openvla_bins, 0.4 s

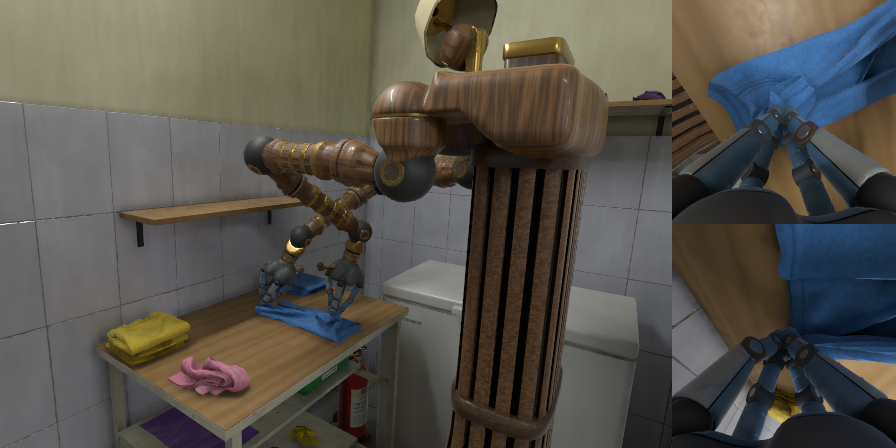R -267 286 1467, -50 85 17, 9 25 -97, 2, tips 0 -9 182, 12 -1 184, -1 12 185, -10 1 184. L -6 291 1353, -30 94 16, -93 -33 17, 2, tips 0 9 183, 11 0 184, -1 -13 184, -9 -2 183. Base. Camera 592, 3 -98 -17

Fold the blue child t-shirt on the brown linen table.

131 134 134 123 127 131 0 128 128 128 128 128 128 128 128 128 128 128 128 136 138 142 115 151 135 0 128 128 128 128 128 128 128 128 128 128 128 128 128 128 128
